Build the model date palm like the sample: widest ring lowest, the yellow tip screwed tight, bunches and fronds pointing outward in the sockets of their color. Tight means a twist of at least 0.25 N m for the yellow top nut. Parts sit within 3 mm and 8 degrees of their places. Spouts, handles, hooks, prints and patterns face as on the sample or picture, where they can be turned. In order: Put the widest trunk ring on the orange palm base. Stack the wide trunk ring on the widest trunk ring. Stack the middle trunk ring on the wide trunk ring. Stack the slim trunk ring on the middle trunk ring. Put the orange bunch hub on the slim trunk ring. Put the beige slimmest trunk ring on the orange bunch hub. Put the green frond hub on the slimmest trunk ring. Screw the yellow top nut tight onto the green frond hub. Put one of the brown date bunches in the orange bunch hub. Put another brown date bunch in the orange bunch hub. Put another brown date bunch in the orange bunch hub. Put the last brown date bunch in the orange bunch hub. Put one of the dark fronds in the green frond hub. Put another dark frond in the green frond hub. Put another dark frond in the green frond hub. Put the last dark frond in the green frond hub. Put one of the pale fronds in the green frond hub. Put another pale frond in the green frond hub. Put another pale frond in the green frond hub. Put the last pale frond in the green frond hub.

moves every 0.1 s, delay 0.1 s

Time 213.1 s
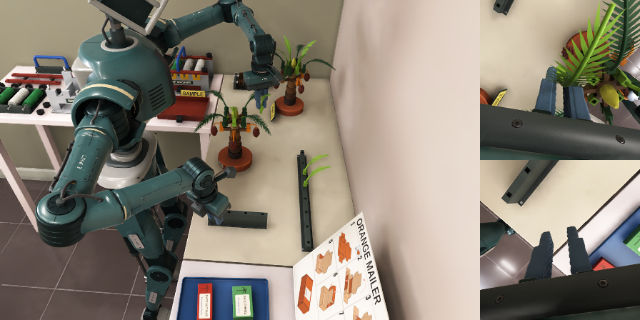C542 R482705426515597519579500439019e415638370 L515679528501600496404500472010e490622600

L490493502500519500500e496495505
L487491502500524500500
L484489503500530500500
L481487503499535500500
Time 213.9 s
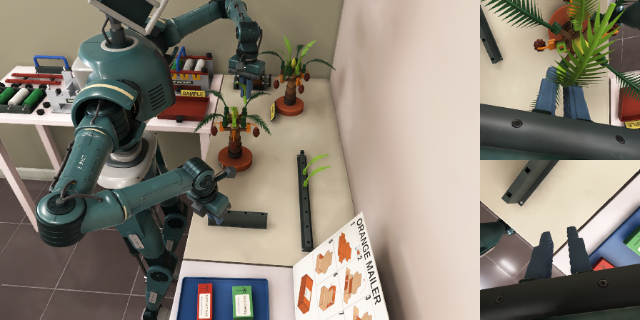C542 R482705426515597519579500439019e415638370 L500669531497600495420500559010e486620606

L475492502499537501500
L476496500499534501500
L481502498500527501500
L487507496500521501500e503501496
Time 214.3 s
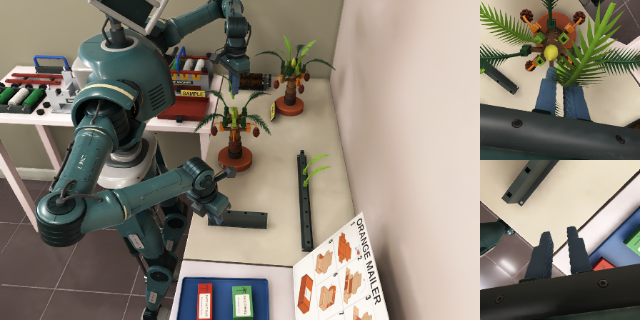C542 R482705426515597519579500439019e415638370 L490668531494600497457500590010e486621606

L493509496500516500500
L496511496500514500500
L495517495500518501500
L495522494500522501500
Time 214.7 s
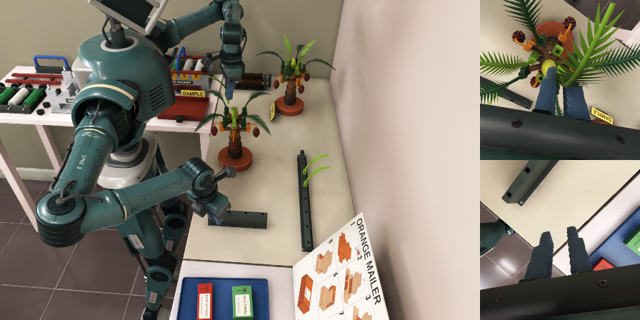C542 R482705426515597519579500439019e415638370 L488673529493600499482500598010e488624604

L496523494500520500500
L497519496499515500500
L498510499499508500500
L500503500500503500500
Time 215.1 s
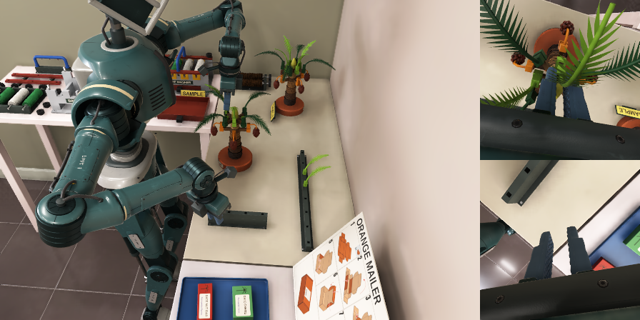C542 R482705426515597519579500439019e415638370 L486681527492600500504501600010e490628602

hold
L500500500
hold
hold
hold
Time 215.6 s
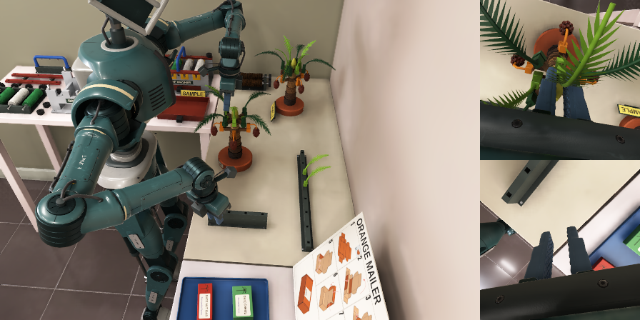C542 R482705426515597519579500439019e415638370 L486681527492600500505500600010e490628602

L499500500
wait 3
L501501500
L501503501
L501505501
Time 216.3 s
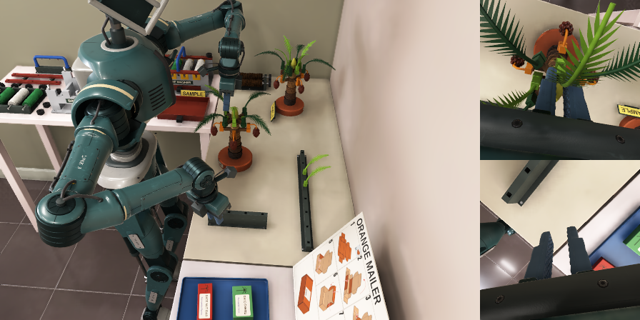C542 R482705426515597519579500439019e415638370 L486681527492600500505500600010e490629602

L501505501
L501505500
L501505500
L500505500
